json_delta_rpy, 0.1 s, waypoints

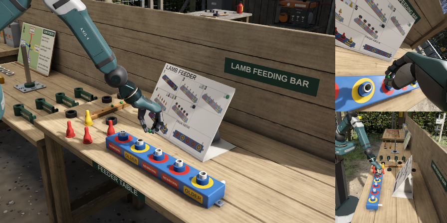R 608 -177 140, 0 1 -100, 94 -34 -1, 8, tips 15 32 124, 24 56 126, 6 56 126. Base. Camera 168 -1169 698, 42 81 -41, 89 -45 1

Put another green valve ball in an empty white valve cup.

{"arm": {"position": {"x": 1.7, "y": -46.7, "z": -11.1}, "rotation": {"roll": -0.3, "pitch": -0.4, "yaw": -4.0}, "grip": 0.00, "thumb": {"thumb_x": 0.2, "thumb_y": 2.4, "thumb_z": -0.6}, "index": {"index_x": -0.4, "index_y": -1.7, "index_z": -0.6}, "middle": {"middle_x": -0.1, "middle_y": -1.5, "middle_z": -0.6}}, "base": {"forward": -0.9, "left": 0.0, "turn_left": 0.0}}
